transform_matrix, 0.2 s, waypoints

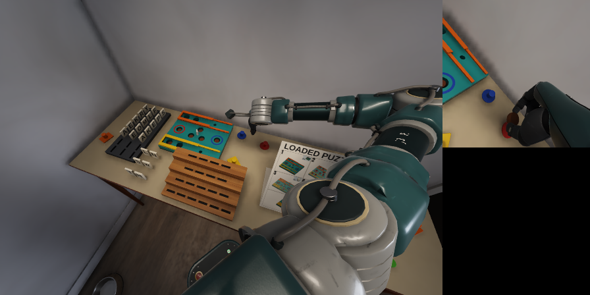R 421 -428 164, -5 -7 -100, 76 -65 1, 9, tips 15 30 124, 15 65 125, 7 45 65, -10 42 58, -22 41 53. Base. Head -34 54. Camera 112 -47 691, 48 -33 -82, -57 -82 0
matrix: 0.652 0.756 -0.054 0.421 0.753 -0.654 -0.071 -0.428 -0.089 0.006 -0.996 0.164; gripper: 0.009; thumb: 0.015 0.030 0.124; index: 0.015 0.065 0.125; middle: 0.007 0.045 0.065; ring: -0.010 0.042 0.058; little: -0.022 0.041 0.053
base: 0.000 0.000 0.000
head: -0.602 0.951

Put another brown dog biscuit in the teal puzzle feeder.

matrix: 0.405 0.914 -0.036 0.486 0.910 -0.406 -0.082 -0.355 -0.089 0.001 -0.996 0.158; gripper: 0.000; thumb: 0.016 0.035 0.123; index: 0.016 0.058 0.123; little: -0.021 0.040 0.052
base: 0.000 0.000 -0.001
head: -0.600 0.951
